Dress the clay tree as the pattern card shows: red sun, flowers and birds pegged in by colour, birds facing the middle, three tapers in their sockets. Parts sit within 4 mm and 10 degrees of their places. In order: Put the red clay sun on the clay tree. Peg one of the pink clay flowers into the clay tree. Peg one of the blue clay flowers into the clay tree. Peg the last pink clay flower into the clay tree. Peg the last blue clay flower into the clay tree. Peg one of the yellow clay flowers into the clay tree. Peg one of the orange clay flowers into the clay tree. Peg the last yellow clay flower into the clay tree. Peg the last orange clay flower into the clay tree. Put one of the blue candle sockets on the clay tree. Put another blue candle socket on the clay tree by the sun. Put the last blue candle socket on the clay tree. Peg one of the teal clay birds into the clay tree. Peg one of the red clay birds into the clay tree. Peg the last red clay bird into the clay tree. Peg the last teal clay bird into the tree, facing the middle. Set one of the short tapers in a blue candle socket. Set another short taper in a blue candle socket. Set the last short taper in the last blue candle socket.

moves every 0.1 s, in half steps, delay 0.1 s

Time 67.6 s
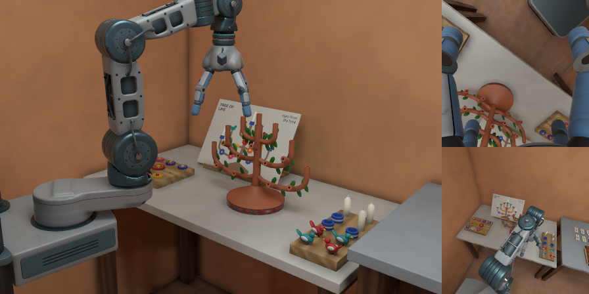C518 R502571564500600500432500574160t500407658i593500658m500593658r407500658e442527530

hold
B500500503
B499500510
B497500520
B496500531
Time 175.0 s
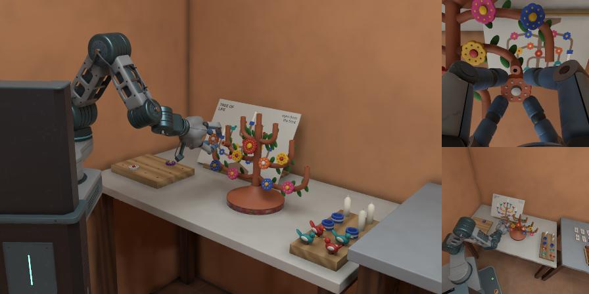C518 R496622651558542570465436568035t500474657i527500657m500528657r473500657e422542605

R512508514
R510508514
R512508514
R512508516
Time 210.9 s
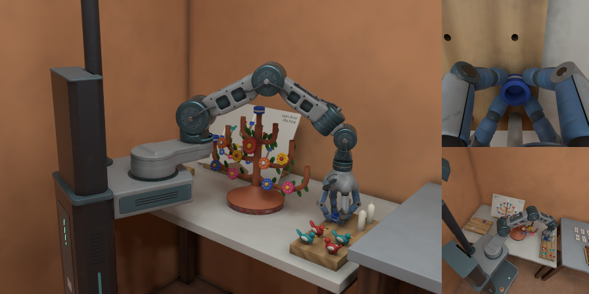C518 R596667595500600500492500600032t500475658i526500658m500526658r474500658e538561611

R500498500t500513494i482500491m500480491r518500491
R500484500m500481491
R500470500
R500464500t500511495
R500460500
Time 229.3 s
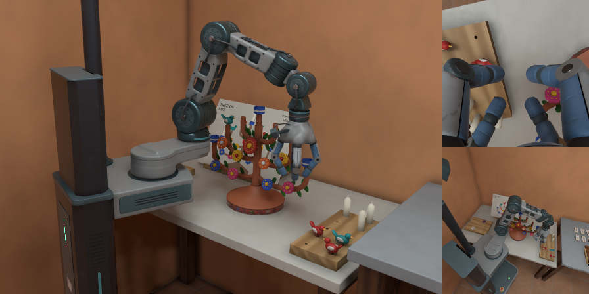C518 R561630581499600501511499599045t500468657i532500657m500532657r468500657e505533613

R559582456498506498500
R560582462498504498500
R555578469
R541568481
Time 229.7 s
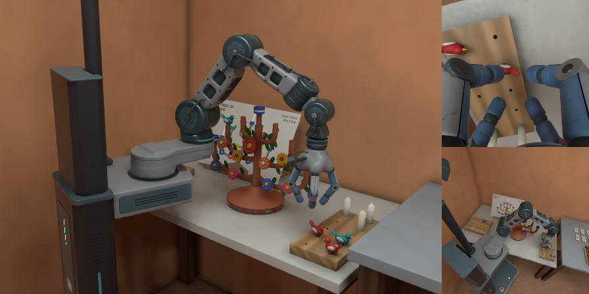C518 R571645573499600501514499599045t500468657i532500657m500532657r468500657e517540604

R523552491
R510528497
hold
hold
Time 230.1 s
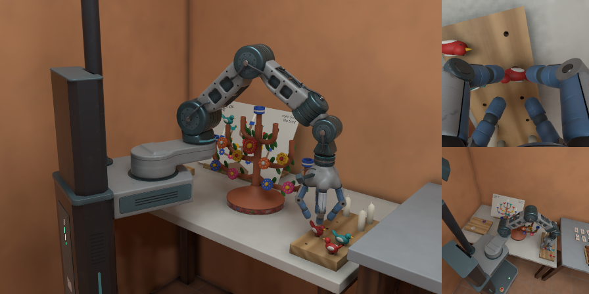C518 R576654571500600501514499599045t500468657i532500657m500532657r468500657e525546599

R500500502
R500504502500502500500
R500522502500504500500
R500540500498506500500
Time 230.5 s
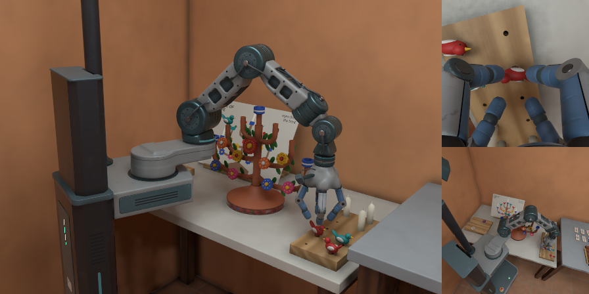C518 R576656571500600500515500599045t500468657i532500657m500532657r468500657e526547599

R500544500
R500536500500502500500
R500526500
R500520500
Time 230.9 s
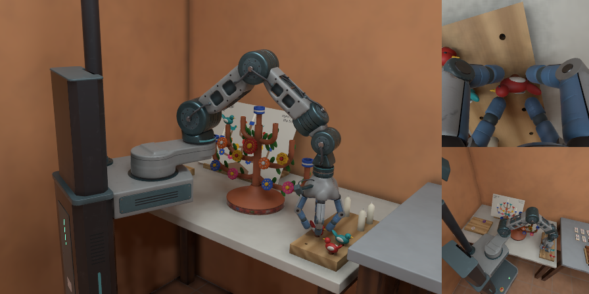C518 R576663571500600500517500598045t500468657i532500657m500532657r468500657e529550598

R500514500
R500508500
hold
hold
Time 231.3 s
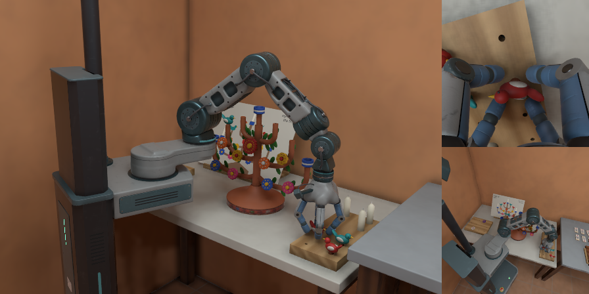C518 R576666571500600500517500598045t500468657i532500657m500532657r468500657e530552597

Rt500505500i495500500m500496500r505500500
hold
Ri495500500r505500500
Rt500505500i495500500m500496500r505500500
Rt500505500i495500500m500496500r505500500
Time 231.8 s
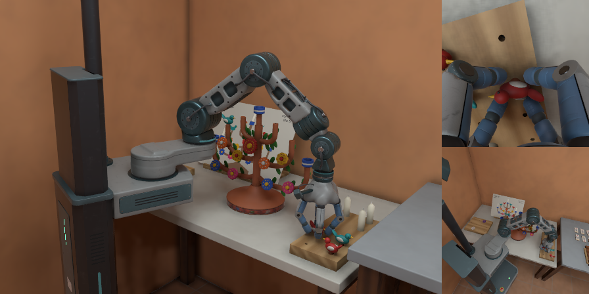C518 R576666571500600500517500598036t500473657i527500657m500528657r473500657e530552597

Rt500505500i495500500m500496500r505500500
Rt500505500i495500500m500496500r505500500
Rt500505500i495500500m500496500r505500500
Rt500499500i497500500m500496501r500500499
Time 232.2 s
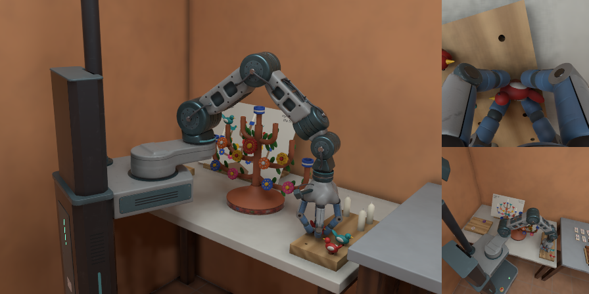C518 R576666571500600500517500598026t500478658i522500658m500524657r478500658e530552597

Ri500500499m500499500r500500499
Rt500506497i492500496m500494497r509500496
Rt500511496i485500493m500488494r516500494
R500498500t500514494i480500490m500482491r521500490
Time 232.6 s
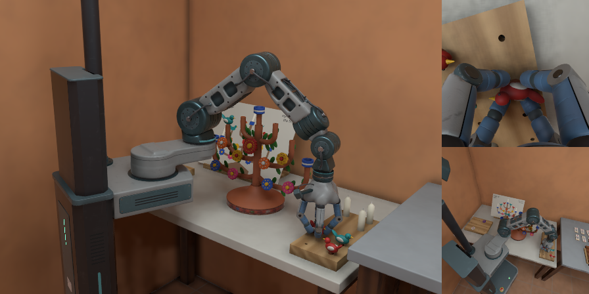C518 R576666571500600500517500598024t500479657i521500657m500522657r478500657e530552597

R500484500
R500470500
R500462500i482500491
R500460502
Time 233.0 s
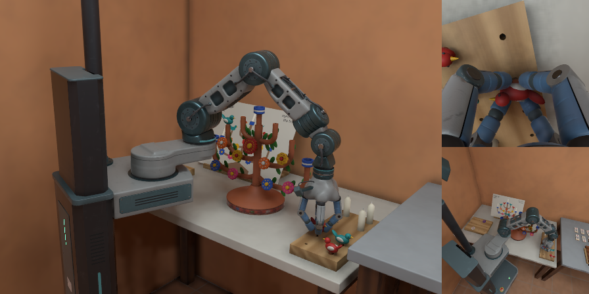C518 R576662571500600500517500598021t500481657i520500657m500521657r479500657e528549598

R497448508
R492436517
R481426536500498500500
R470422554500496500500
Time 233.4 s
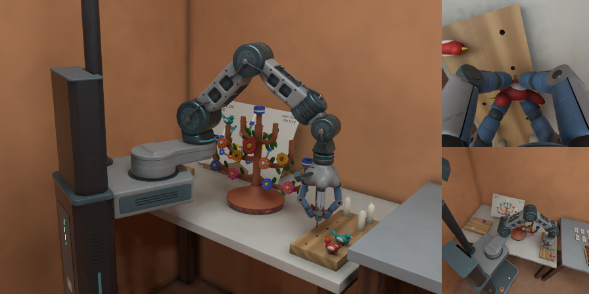C518 R575650574500600500517500599021t500481657i520500657m500521657r479500657e521542604

R461422565500494500500
R456424567500494502500
R455424562502494502500
R455424562502492502500
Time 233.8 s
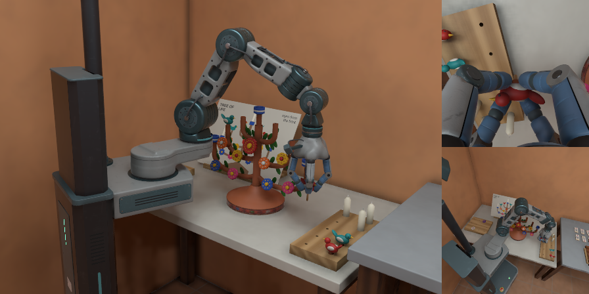C518 R567633587501600499513501599021t500481657i520500657m500521657r479500657e506533616

R451424560502492502500
R451422560500494502500
R452422558500494502500
R452422558502492502500
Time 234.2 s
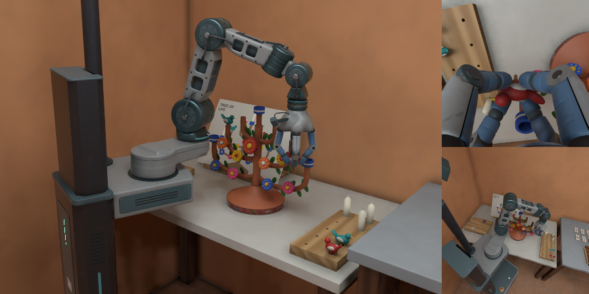C518 R558618599501600500509500600021t500481657i520500657m500521657r479500657e494529624

R452422558502492502500t500511495i482501491m500484492r520501490
R452422558502494502500i482501491r520501490
R451422560500494502500i482501491r520501490
R451424562500492502500i482502491r520502490
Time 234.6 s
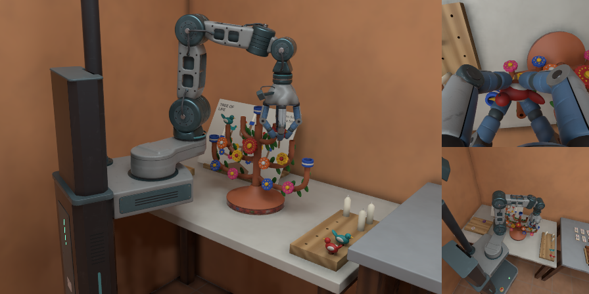C518 R546599613501600500503500600021t500481657i520500657m500521657r479500657e474527633

R450428566502492502500i482502491r520502490
R452432568502494502500i482502491r520502490
R452436572500492502500i482502491r520502490
R453444578500492502500i482502491r520502490e460502513
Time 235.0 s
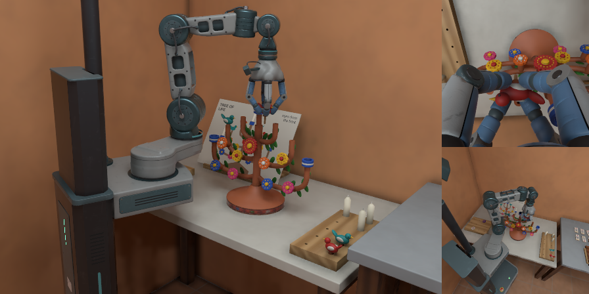C518 R536586625501600500498500600021t500481657i520500657m500521657r479500657e465528636

R454458586500494502500i482502491r520502490e464500511
R455474595502494502500i482502491r520502490
R463496594i482502491r520502490
R472518585502496500500i482502491r520502490
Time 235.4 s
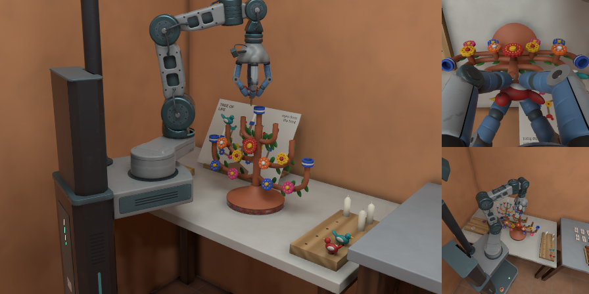C518 R526576644500600499493501600021t500481657i520500657m500521657r479500657e456528637

R483532564i482502491r520502489
R493532539i482502491r520502489
R498520518i482502491r520502489
R499506506500500500500i482502491r520502490
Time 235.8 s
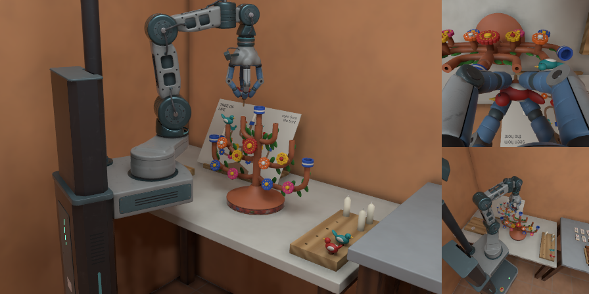C518 R522582657500600500492500600021t500481657i520500657m500521657r480500657e454528638

Ri482502491r520502490
Ri482503491r520503490
Ri482503491r520503489
Ri483503491r520503489
R500508498i483503491r520503489
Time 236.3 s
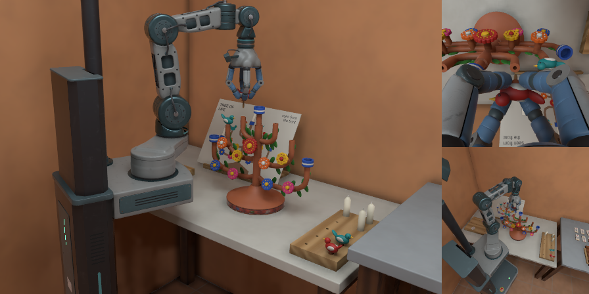C518 R522583658500600500492500600021t500481657i520500657m500521657r480500657e454528638

R502522498500498500500i482503491r520503489
R504528501i482503491r520503489
R502528500i482503491r520503489
R500524500i482503491r520503489
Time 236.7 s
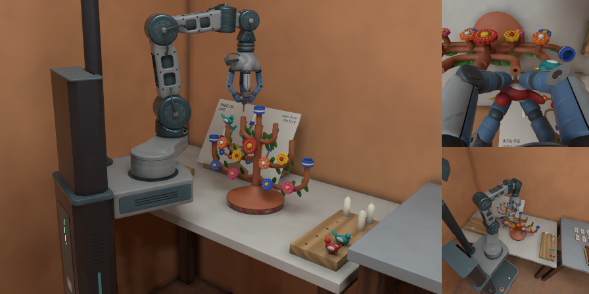C518 R523586658500600500491500600021t500481657i520500657m500521657r480500657e454528638

R500520500i482503491r520503489
R500520500i482503491r520503489
R500520498i482503491r520503489
R498522498i483503491r520503489
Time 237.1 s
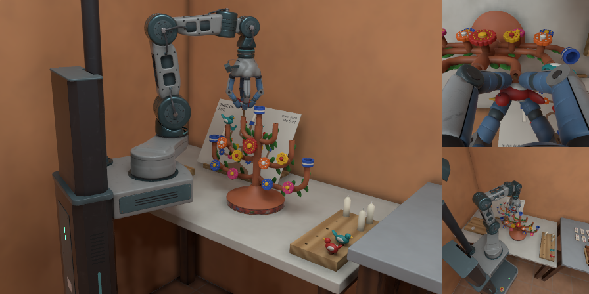C518 R522592658500600500491500600021t500481657i520500657m500521657r480500657e453528638

R500522500i483503491r520503489
R500520500i482503491r520503489
R500516498i482503491r520503489
R500510498i482503491r520503489
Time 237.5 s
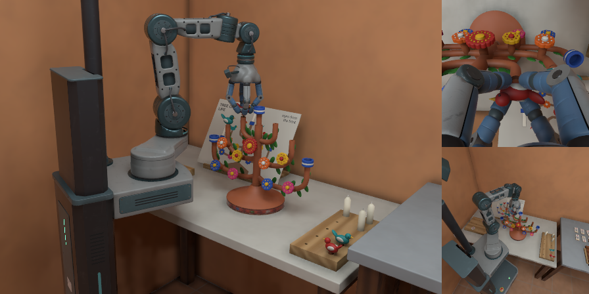C518 R522596658500600500491500600021t500481657i520500657m500521657r480500657e453528638

R500504500i482503491r520503489
Ri482503491r520503489
Ri482503491r520503489
Ri482503491r520503489
Rt500505497i491502496m500492496r511502495
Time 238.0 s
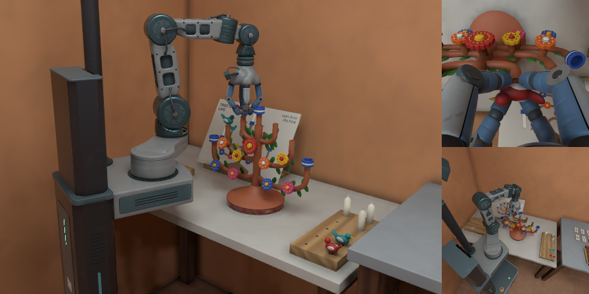C518 R522597658500600500491500600022t500480657i520500657m500521657r480500657e453528638

Rt500499500i501500500m500501500r500500501
Rt500498500i502500500m500502500r498500500
Rt500496500i504500500m500504500r496500500
hold
Rm500503500
Rt500498500i502500500m500501500r498500500
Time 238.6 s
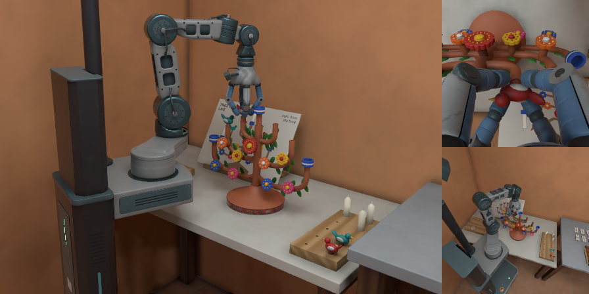C518 R522597658500600500491500600030t500476657i524500657m500525657r476500657e453528638

Ri502500500
R500488500t500496500i505500500m500503500r496500500
R500468500
R500452498t500494501i506500500m500506501r494500500
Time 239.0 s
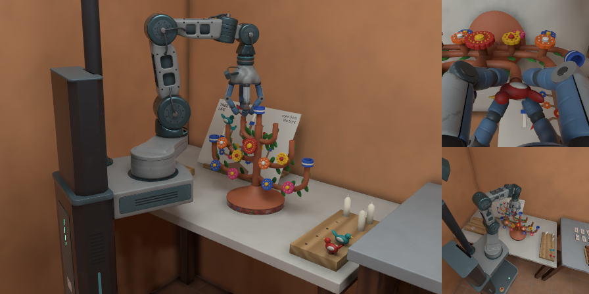C518 R522596658500600500491500600034t500473657i527500657m500527657r473500657e453528638

R501446496
R508450485
R519454466
R532462442
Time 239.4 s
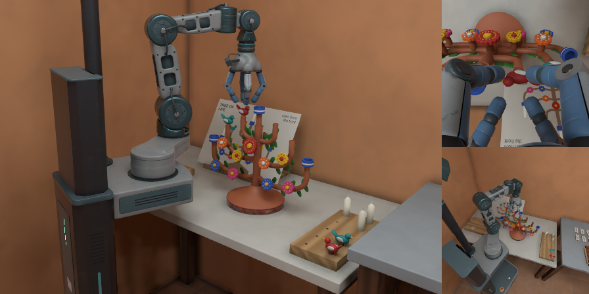C518 R523584656500600500491500600044t500469658i532500657m500531658r468500657e453528637

R543472421500502502500
R547486408500504502500
R548502404500504500500
R548516404500504500500
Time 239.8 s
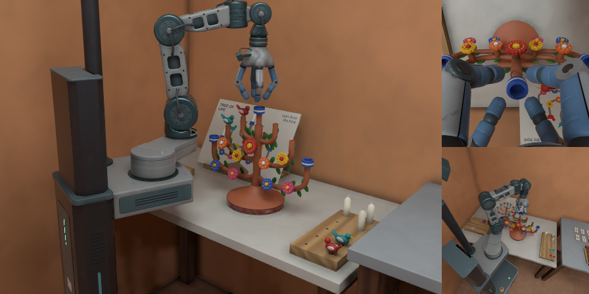C518 R534580636500600500493500600044t500468658i532500657m500532658r468500657e463528636

R545528405500504500500
R545538407500506498500
R543546409500506498500
R543550411500504500500
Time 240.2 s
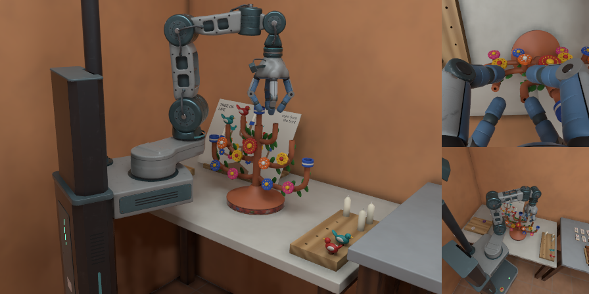C518 R542586618500600500496500600044t500468658i532500657m500532658r468500657e470527634

R542556415498504500500
R540560419498506498500
R537562420498506498500
R539566421
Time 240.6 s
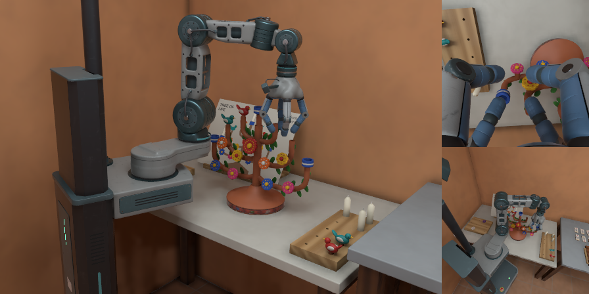C518 R550599600500600501499499600044t500468658i532500657m500532658r468500657e483527627

R541568423498504500500
R541568425498506500500
R541570425498506498500
R538572427498504498500
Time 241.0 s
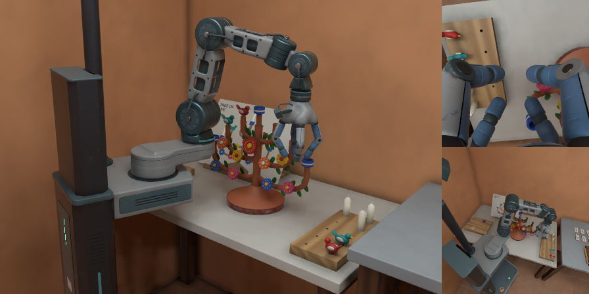C518 R559613583499600501503499600044t500468658i532500657m500532658r468500657e497529617

R538572429498504498500e563526450
R540572429498506498500
R542572431
R544574429498504498500
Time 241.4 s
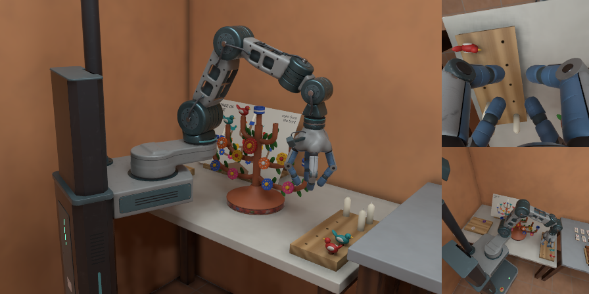C518 R567629567499600501506499600044t500468658i532500657m500532658r468500657e511534605

R544574429498504498500
R544572433498504498500
R543572437
R537564451
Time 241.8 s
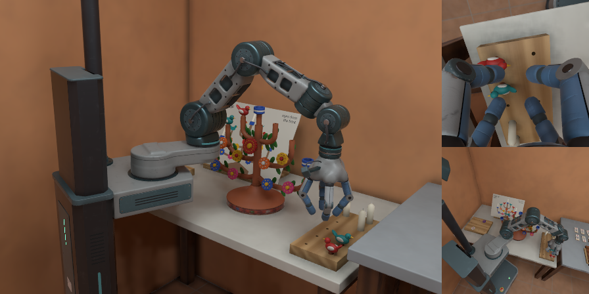C518 R576644552499600501509499600044t500468658i532500657m500532658r468500657e524543590

R527552467
R514534484
hold
hold
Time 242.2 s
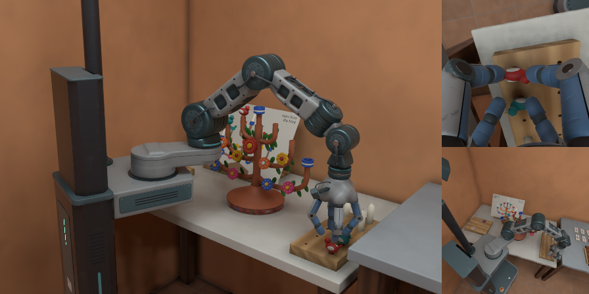C518 R581654545500600500509500600044t500468658i532500657m500532658r468500657e531552582

hold
hold
R500522500
R500542502
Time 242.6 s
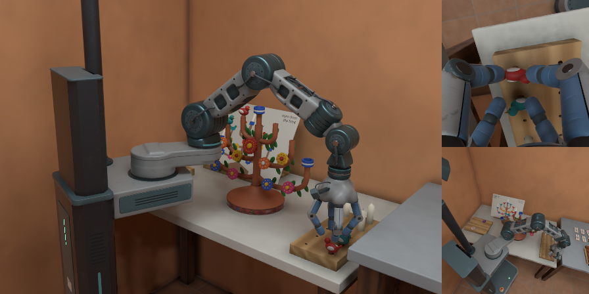C518 R581656546500600500509500600044t500468658i532500657m500532658r468500657e531552582

R502546502
R502536500
R500526500
R498520500
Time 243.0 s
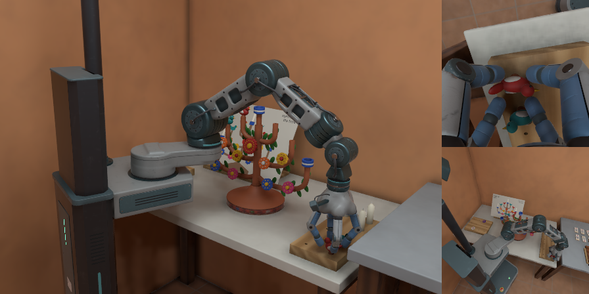C518 R581664546500600500509500600044t500468658i532500657m500532658r468500657e534556580

R498514502
R500508500
hold
hold
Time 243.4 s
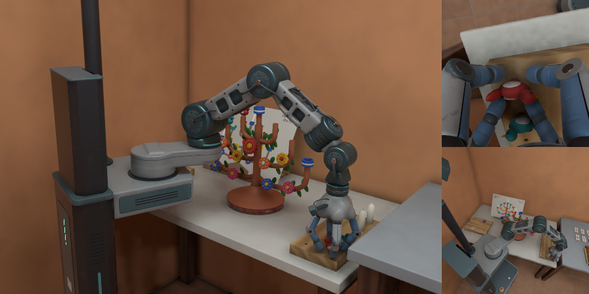C518 R581666546500600500509500600044t500468658i532500657m500532658r468500657e534557580

Rt500506500i495500500m500495500r505500500
hold
Rt500506500m500494500
Rt500506500i495500500m500494500r505500500
Rt500506500i495500500m500495500r505500500
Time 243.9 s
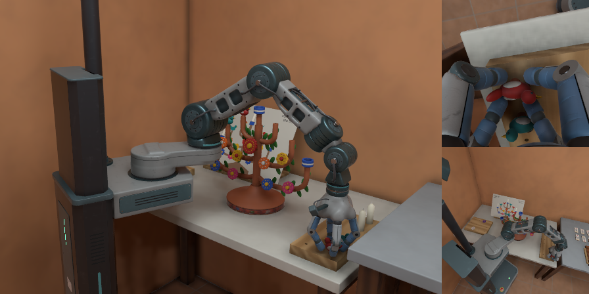C518 R581666546500600500509500600033t500475658i527500657m500526658r473500657e534557580

Rt500506500m500494500r505500500
Rt500506500i495500500m500494500r505500500
Rt500501500i495500500m500497500r502500500
Rt500503498i497500499m500496498r503500499
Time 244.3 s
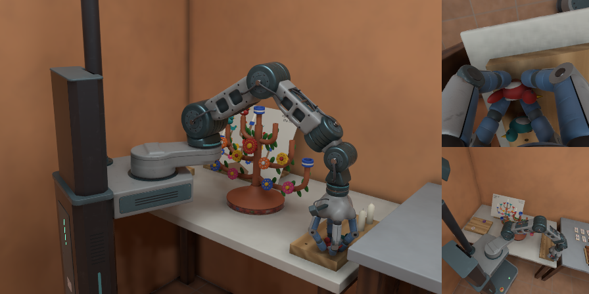C518 R581666546500600500509500600023t500480659i523500658m500522658r477500658e534557580

Rt500508495i491500495m500489494r510500495
Rt500513494i485500492m500482491r517500492
Rt500511495m500483492
R500496500m500484492r515500493
